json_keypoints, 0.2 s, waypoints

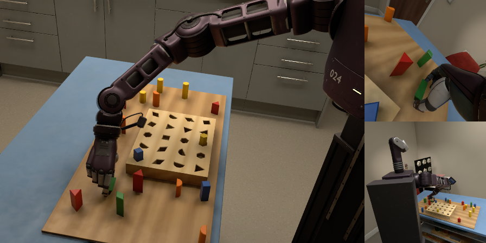R 570 -171 23, 0 0 -100, 41 91 0, 30, tips 12 10 104, 12 68 105, 5 37 63, -8 34 55, -18 33 50. Base. Camera 676 475 675, -33 -75 -58, -93 35 8
{"arm": {"points": [569.1, -170.4, 143.2, 559.4, -193.8, 23.3, 579.7, -148.1, 23.1], "thumb": [12.4, 9.7, 104.4], "index": [12.3, 68.1, 105.4], "middle": [5.5, 36.7, 62.5], "ring": [-8.4, 34.3, 54.9], "little": [-18.0, 32.5, 49.7]}, "base": [0.0, 0.0, 0.000]}

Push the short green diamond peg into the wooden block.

{"arm": {"points": [570.5, -170.2, 148.5, 563.2, -186.1, 28.7, 576.4, -156.4, 28.3], "thumb": [13.3, 20.5, 103.6], "index": [14.1, 56.6, 104.5], "middle": [5.5, 36.7, 59.5], "ring": [-8.4, 34.3, 52.9], "little": [-18.0, 32.5, 47.7]}, "base": [0.0, 0.0, 0.001]}
